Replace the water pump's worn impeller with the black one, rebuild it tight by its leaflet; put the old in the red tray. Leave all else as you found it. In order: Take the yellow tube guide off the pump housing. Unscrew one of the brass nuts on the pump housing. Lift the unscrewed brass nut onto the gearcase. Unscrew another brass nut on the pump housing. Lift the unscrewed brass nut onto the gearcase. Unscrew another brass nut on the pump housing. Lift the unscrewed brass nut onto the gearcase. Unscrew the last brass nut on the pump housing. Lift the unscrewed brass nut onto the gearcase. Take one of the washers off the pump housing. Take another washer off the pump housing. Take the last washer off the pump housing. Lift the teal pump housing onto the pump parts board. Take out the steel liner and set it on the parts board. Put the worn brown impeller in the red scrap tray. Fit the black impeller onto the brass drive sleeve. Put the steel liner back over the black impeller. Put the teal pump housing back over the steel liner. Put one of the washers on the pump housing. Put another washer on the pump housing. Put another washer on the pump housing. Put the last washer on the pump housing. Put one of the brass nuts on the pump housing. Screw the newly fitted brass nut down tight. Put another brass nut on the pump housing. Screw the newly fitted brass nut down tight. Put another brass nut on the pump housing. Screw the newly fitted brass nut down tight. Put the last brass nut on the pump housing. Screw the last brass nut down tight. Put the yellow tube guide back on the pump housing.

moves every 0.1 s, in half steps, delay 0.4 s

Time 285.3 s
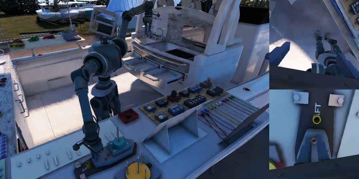C531 R445702408499600500423499564014e424605468 L527585644500600500470500405110e479558696

R588450526500510500500
R590456535503510500500
R593460541501512499500
R592468549500512500500
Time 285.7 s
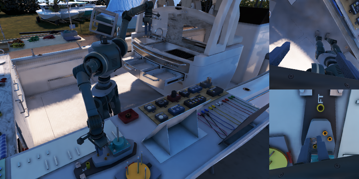C531 R456691410499600500428500569014e431597470 L527585644500600500470500405110e479558696

R585480556500510500500
R565512555500510500500
R541540543500510500500
R517552525501510499500
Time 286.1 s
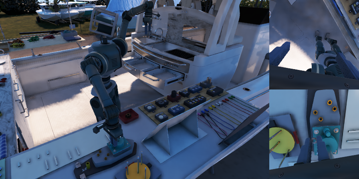C531 R476681418499600500434500575014e443589475 L527585644500600500470500405110e479558696

R501548507501508499500
R497528500
R499508499500502500500
hold
